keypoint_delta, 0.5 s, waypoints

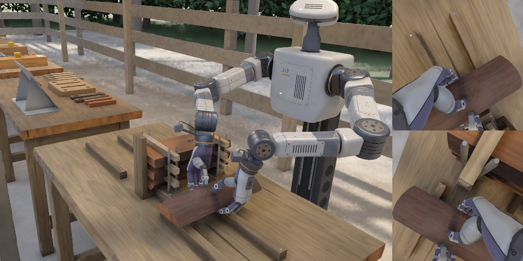R 36 585 1021, 25 57 -78, -43 79 44, 44, tips 17 19 124, 21 81 125, 4 76 124, -13 73 122, -28 80 109. L 85 583 956, -69 57 44, -31 -79 53, 41, tips 17 -22 124, 20 -82 125, 4 -75 126, -13 -74 121, -27 -79 109. Base. Camera 688, 1 35 94, 100 -3 0

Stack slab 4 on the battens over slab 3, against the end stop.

R517395568493518510504492498t499530491i500479497m500495499r500498500l500497500 L513397574505517488497491503t500471491i501517498m501511496r501502499l501503500
